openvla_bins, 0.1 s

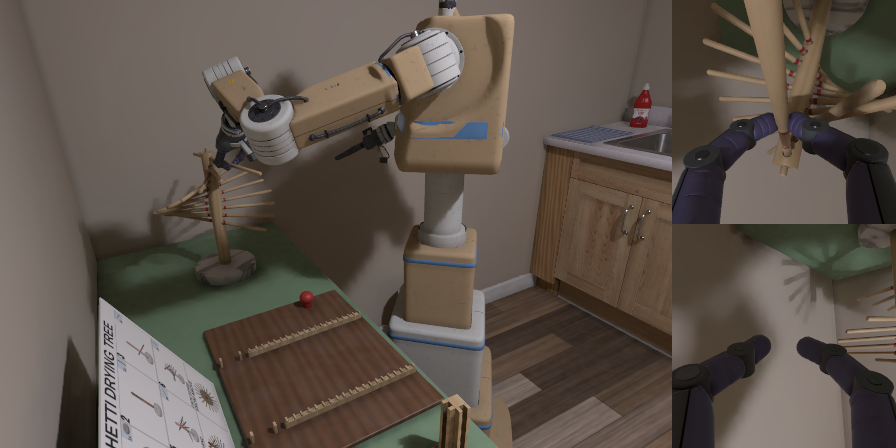R 15 -225 1460, -86 39 34, -23 29 -93, 19, tips 0 -18 146, 0 17 147. L -270 -154 1135, -25 45 86, -70 53 -48, 4, tips 0 10 146, 0 -11 146. Base. Camera 654, -5 -92 -39

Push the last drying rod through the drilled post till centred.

128 128 128 128 128 128 39 128 128 128 128 128 128 120 125 136 128 128 128 0 128 128 128 128 128 128 128 128 128
